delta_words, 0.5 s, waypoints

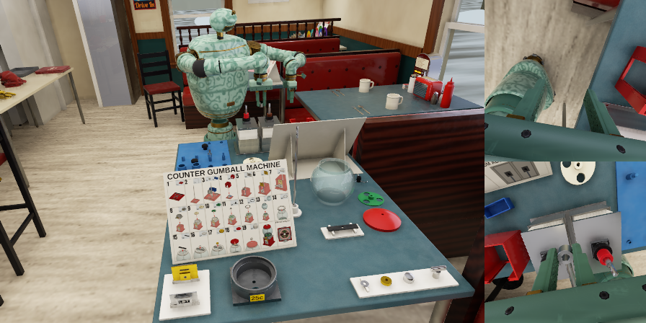R 75 513 1612, 0 100 0, -99 0 -11, 21. L 269 600 1943, 0 100 0, 12 0 -99, 56. Base. Camera 778, -2 46 89, 100 4 0

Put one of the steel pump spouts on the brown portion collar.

R right 46 up 5 away 71 tipaway 0 close 21 L right 0 B500500500
